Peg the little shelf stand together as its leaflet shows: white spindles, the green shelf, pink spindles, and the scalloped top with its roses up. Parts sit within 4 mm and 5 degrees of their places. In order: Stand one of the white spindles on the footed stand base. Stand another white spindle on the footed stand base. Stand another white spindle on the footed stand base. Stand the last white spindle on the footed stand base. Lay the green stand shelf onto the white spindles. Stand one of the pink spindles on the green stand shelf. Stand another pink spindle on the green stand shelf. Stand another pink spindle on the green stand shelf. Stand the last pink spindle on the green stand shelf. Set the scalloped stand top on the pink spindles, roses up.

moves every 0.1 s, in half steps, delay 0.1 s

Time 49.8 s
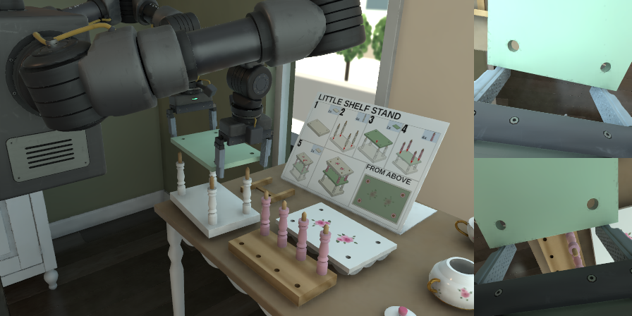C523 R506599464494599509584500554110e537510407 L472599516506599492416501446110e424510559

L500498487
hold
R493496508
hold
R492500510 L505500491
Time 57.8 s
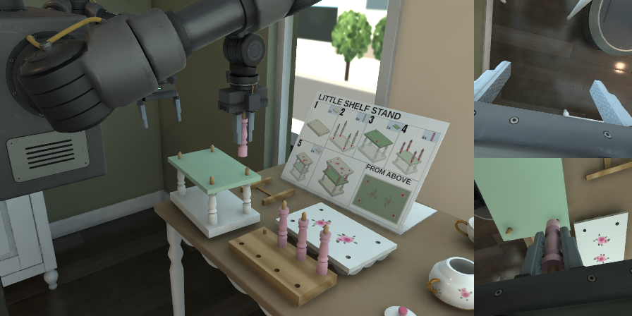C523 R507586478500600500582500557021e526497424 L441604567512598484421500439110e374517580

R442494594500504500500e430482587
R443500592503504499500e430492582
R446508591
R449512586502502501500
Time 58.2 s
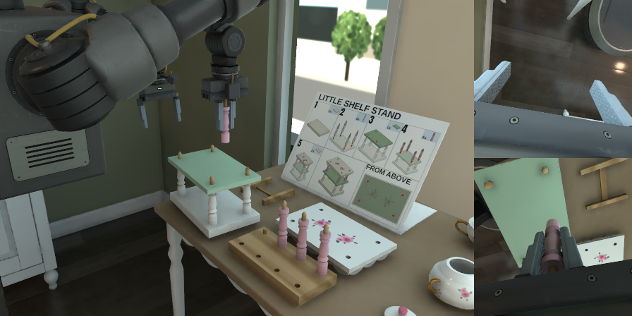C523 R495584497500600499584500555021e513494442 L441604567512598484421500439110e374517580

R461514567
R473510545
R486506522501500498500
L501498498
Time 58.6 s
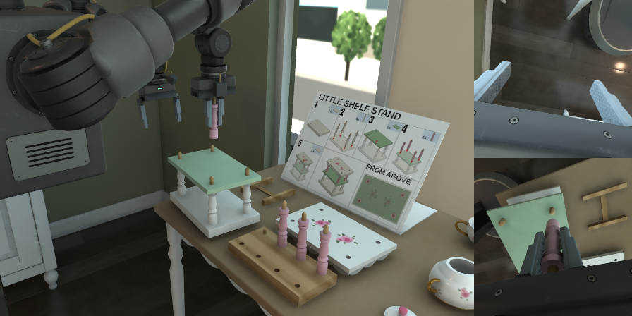C523 R487587512499600500584501554021e502498454 L441604567512598484421500439110e374517580

hold
hold
hold
R501508503
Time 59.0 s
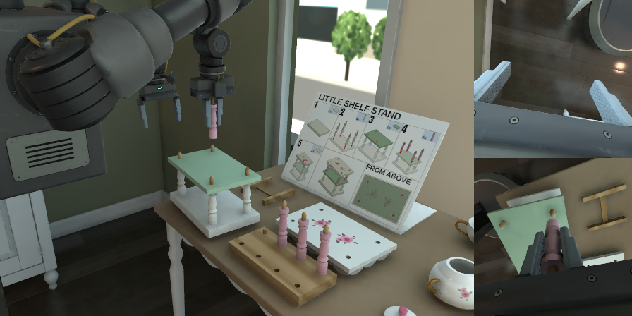C523 R486587512500600500584500554021e501498455 L441604567512598484421500439110e374517580

R497516505
R496526507
R495528509
R496526507
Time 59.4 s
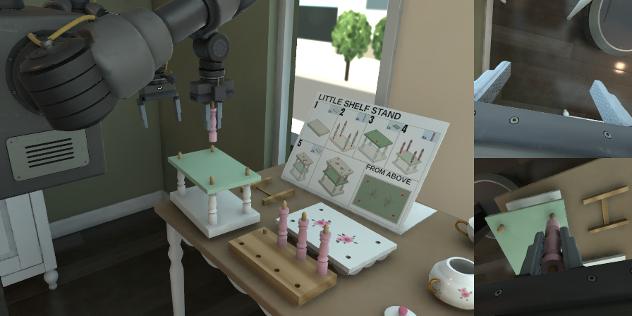C523 R486590513500600500584500554021e500500456 L441604567512598484421500439110e374517580

R498522504
R500522500
R501524498
R501522498
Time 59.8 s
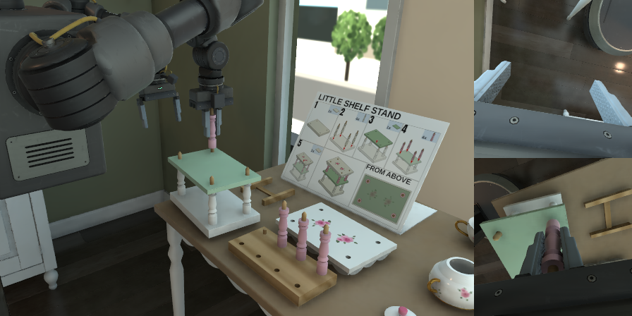C523 R485596514500600500584500554021e500504458 L441604567512598484421500439110e374517580

R500520500
hold
R500506500
hold
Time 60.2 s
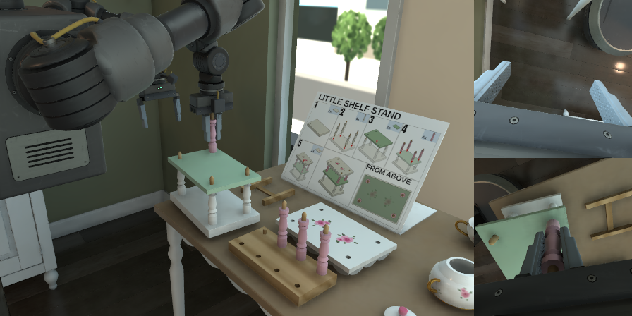C523 R486598514500600500584500554021e500506458 L441604567512598484421500439110e374517580

hold
R500506500500500500517
hold
hold
hold
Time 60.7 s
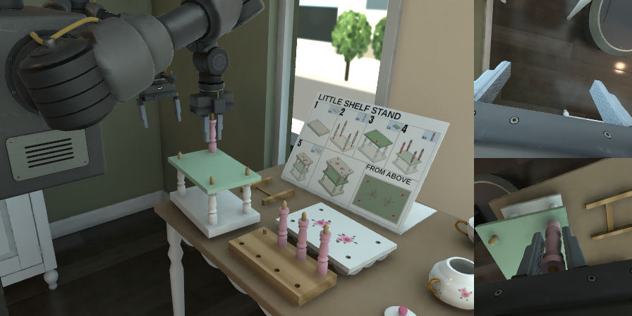C523 R486599514500600500584500554033e500506458 L441604567512598484421500439110e374517580

R500496500
R499478497
R499460497
R501438498
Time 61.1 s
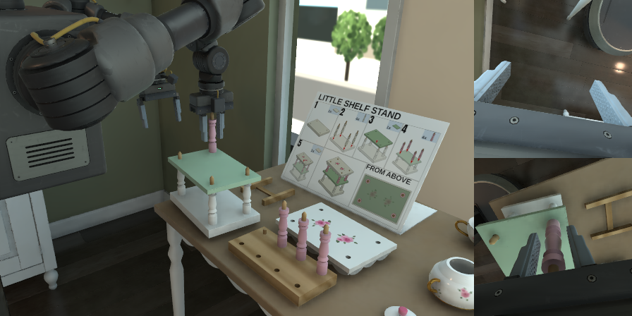C523 R486596514500600500584500554038e500505458 L441604567512598484421500439110e374517580

R504430493500500500503
R518448471
R535480444
R553508420499498502500
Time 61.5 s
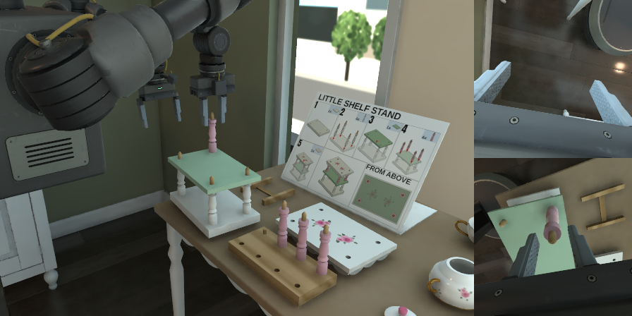C523 R487585511501600500584499554041e501497454 L441604567512598484421500439110e374517580

R561522406
R564530400499496502500
R563530402500496500500
R560530403498494499500
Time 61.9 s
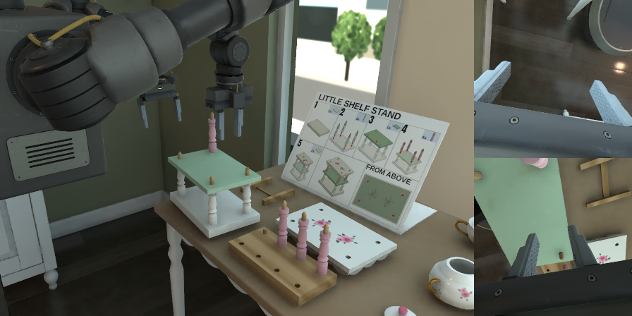C523 R500590492500600501583500556041e516497439 L441604567512598484421500439110e374517580

R560530403e554508418
R562532404500494500500e550508413
R563530402
R562528399500496500500
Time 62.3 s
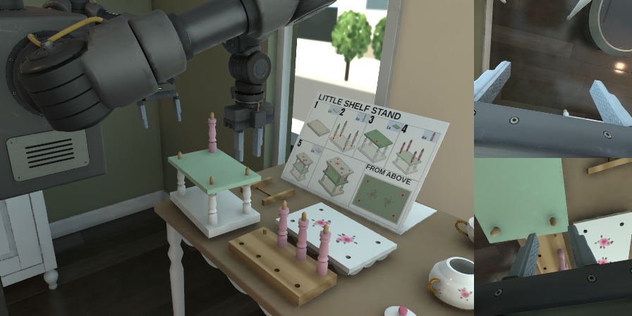C523 R510595475500600500581500558041e528499422 L441604567512598484421500439110e374517580

R562526399498496499500
R562522404
R560518407499498502500
R547512426499498502500
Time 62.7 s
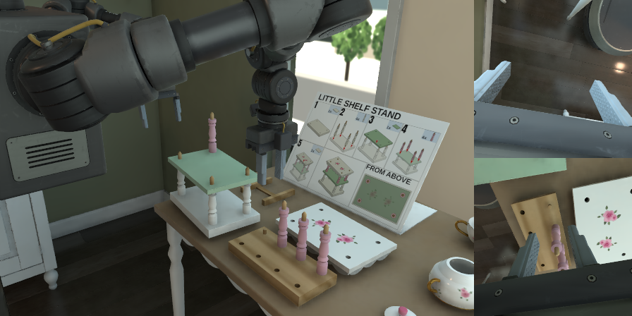C523 R524601453500600500580500561041e536503402 L441604567512598484421500439110e374517580

R532506445e506500447
R517502473
hold
hold
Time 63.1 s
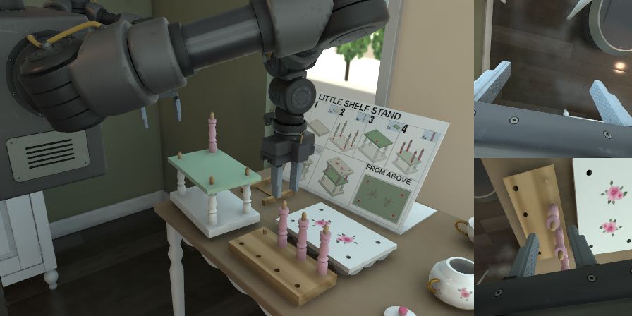C523 R530602443499600500579500561041e538504390 L441604567512598484421500439110e374517580

hold
hold
R498512499
R498528499
